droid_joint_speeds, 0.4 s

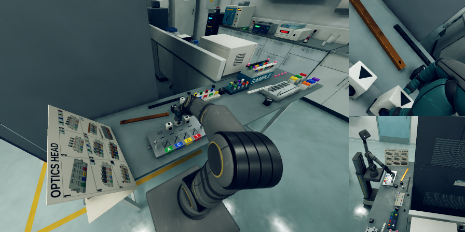R joints 0 -11 -24 130 21 28 -40, 413 -106 83, 0 0 -100, 100 0 0, 11, tips 13 23 104, 13 55 105, 6 38 53. Torso joints 489. Base. Camera 11 122 583, 62 -31 -72, -45 -89 0

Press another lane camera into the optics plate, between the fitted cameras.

[-0.02, 0.01, -0.02, -0.01, 0.03, 0.00, -0.05, 1.00, 0.000, 0.000, 0.000, 0.000, 0.000, 0.000, 0.000, 0.000, 0.000, 0.000, 0.000, 0.000, 0.000]
